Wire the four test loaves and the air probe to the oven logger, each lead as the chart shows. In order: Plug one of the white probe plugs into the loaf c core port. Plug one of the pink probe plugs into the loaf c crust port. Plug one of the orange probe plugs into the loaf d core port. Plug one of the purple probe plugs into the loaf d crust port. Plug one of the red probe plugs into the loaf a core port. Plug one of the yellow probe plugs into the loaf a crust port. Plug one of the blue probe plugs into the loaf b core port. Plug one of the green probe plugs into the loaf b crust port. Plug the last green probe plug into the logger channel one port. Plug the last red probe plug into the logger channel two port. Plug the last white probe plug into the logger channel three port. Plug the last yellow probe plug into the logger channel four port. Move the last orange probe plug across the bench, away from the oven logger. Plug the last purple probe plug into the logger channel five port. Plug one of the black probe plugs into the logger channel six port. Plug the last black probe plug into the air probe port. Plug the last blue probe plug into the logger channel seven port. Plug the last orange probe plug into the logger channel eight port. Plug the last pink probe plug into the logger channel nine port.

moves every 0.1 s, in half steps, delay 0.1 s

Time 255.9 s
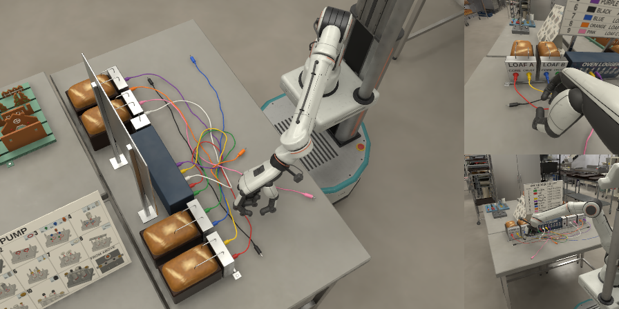C560 R535879406509590457401501483009t525545655i525589657m509562605r486557593l469556585e592791537

R513534442500486504500
R499536466
R490530486
R490518498
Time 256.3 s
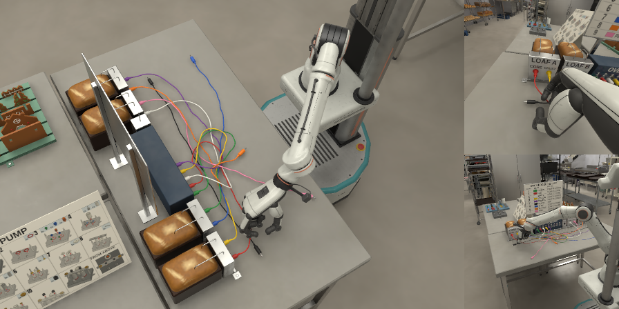C560 R536886397510590458403500477009t525545655i525589657m509562605r486557593l469556585e590797529

hold
R500496502
hold
R500496502
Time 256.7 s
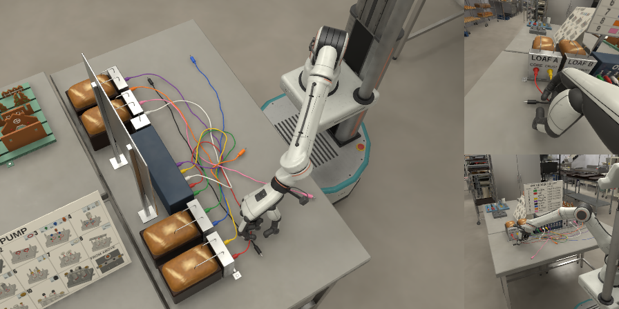C560 R535888396510590457403500477009t525545655i525589657m509562605r486557593l469556585e589797529

R500484494
R498470486
R496470476
R491478474
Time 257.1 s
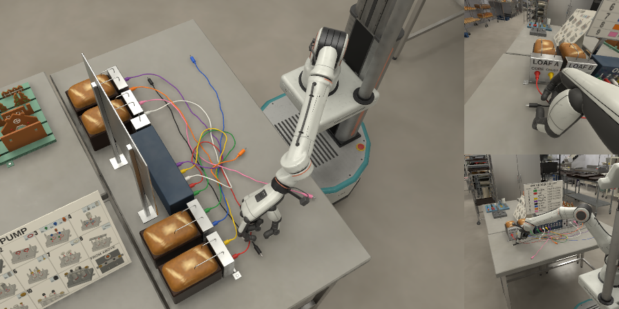C560 R534883392510590457403500477009t525545655i525589657m509562605r486557593l469556585e589798527

R491498474
R492512478
R496528488
R500532498498500502500
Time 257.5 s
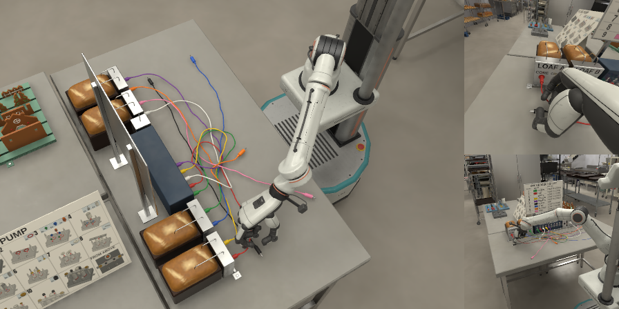C560 R533887388510590458403500477009t525545655i525589657m509562605r486557593l469556585e588803523

R500534502
R500536502i500499500
R500536504
R502530504
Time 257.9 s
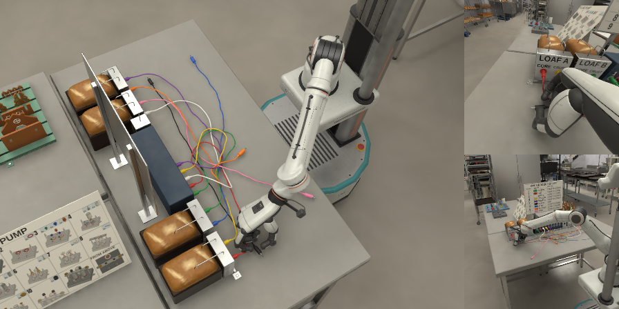C560 R533895388509590457403499477009t525545655i525589657m509562605r486557593l469556585e587804521

R502514502
hold
Ri499498500
hold
Rt500502500i500497500
Rt500504500i501495500
hold
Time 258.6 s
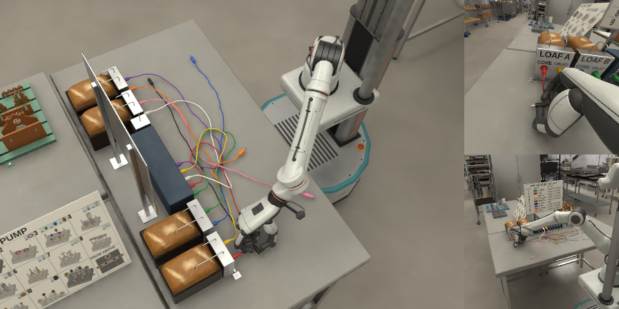C560 R533895388509590457403499477007t525546654i525587656m509561605r486557593l469556585e587805520

Rt499503500i500495500
R500504504i500495500
Rt499502500i500495500
Rt499501500i500498499
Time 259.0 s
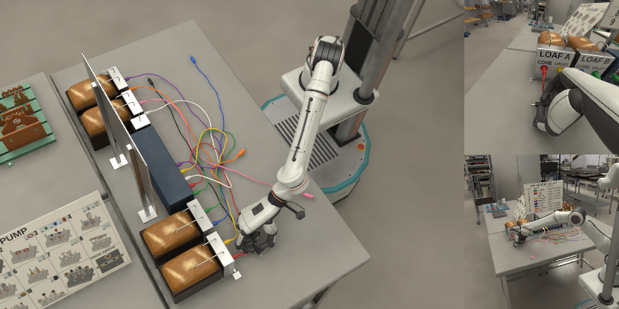C560 R533895388509590457403499477002t525549654i526583657m509562605r486557593l469556585e587805520

Rt500507497i501492496m500500497r500500497l501500497
Rt501513494i502487493m500500495r500500496
Rt502514494i503486493r500500496l501501496
R502502504t501514494m500500495r500500496l501501496
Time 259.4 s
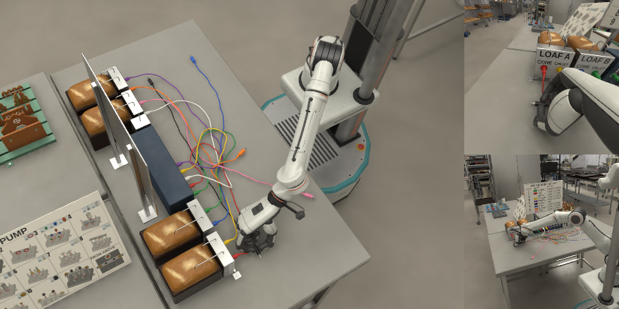C560 R533896388509590457403499477000t525551653i526579655m509562601r486557590l470556582e587805520

R504494504i502487494m500500496r500500496
R508480504m500500496r500501496l500501497
R514462502t501513494i502488495m500500496r499501496l500501497
R522450502500498500500t500509496i501492497m500500496r499501496l500501497
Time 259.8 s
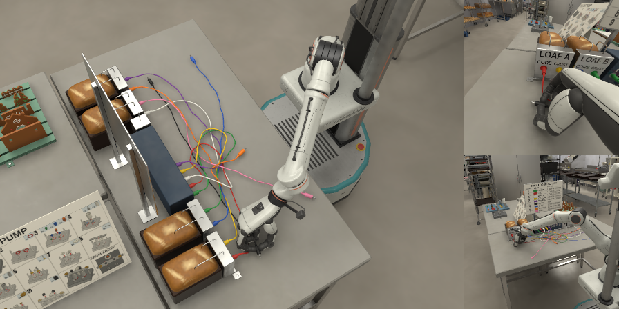C560 R534893388509590457403499477000t525552654i526579655m509562596r486558585l470557577e588803522

R544456495500496500500t500507497i501493497m500500496r500501496l500501497
R566466491500492500500i501494497m500501496r500501497l500501497
R580478486500486500500t500509496i501492496r500502498l500501497
R582488484500480500500t500508497i501493497m500502498r499502498
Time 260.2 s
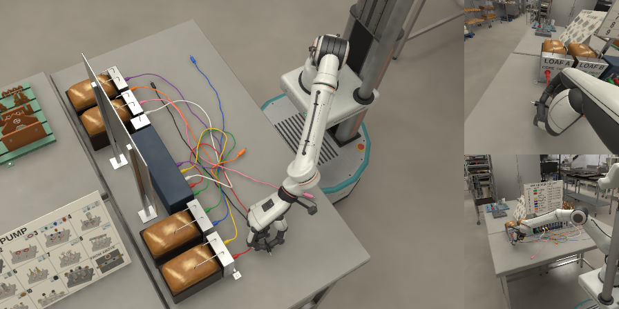C560 R545885387511590458404499473000t525552655i526579656m509562590r486559581l469559573e593800524

R586492484500476498500t501509496i502491496r499502499
R588494484500474498500t500508497i501493497m500501499r499502499
R586496486500472500500t501510496i502491496
R586498486500472500500t501511495i502490495
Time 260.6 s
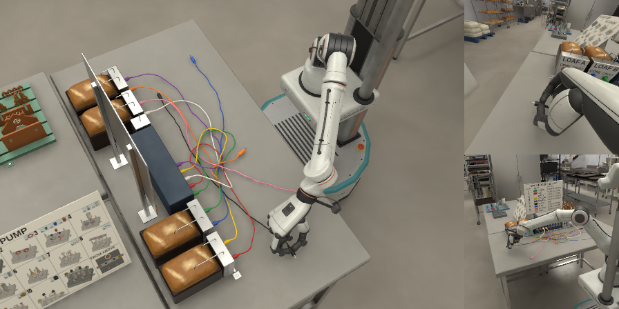C560 R566884382519590461411499454000t525552655i526579656m509564589r485561579l469560572e597799525

R588496486500472498500t501513494i502488494
R588496486500474498500t501514493i502487493
R586496484498476498500t501516492i503486492
R588498484498478498500
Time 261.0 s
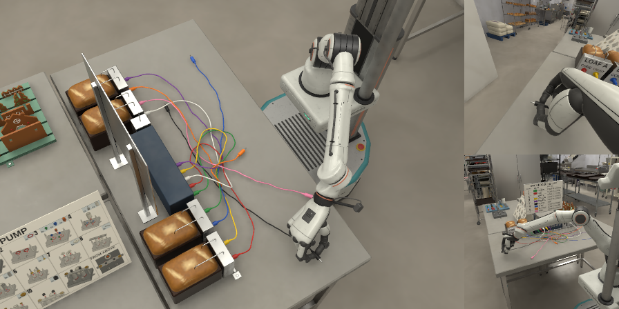C560 R584884379525590466421499439000t525552655i526579656m509564589r485561579l469560572e601799524

R582498488500484498500t501514493i503487493
R574496491500490498500t501515492i502485492
R560496491t501513493i501487493
R544498493t501512493i500489493
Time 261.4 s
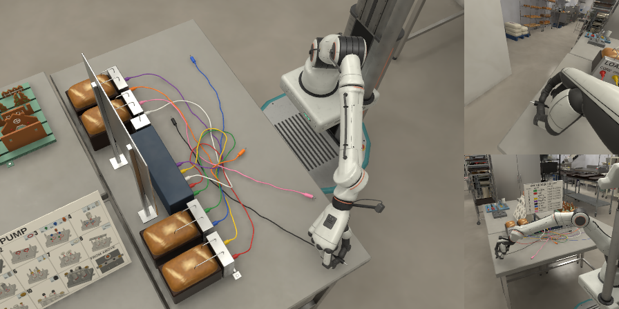C560 R602884376529590468428499431000t525552655i528579657m509564589r485561579l469560572e606800522

R526500497t501513493i500488493
Rt501514492i501486492
Rt501515492
Rt500511494i502489494
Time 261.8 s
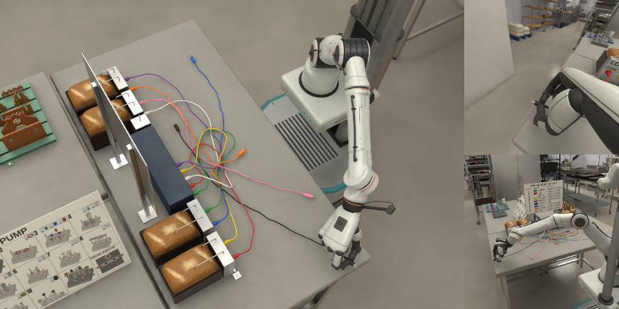C560 R606884375529590468428499431000t525553655i526578656m509564589r485561579l469560572e607801522

Rt500506497i501494497
hold
hold
R498496502
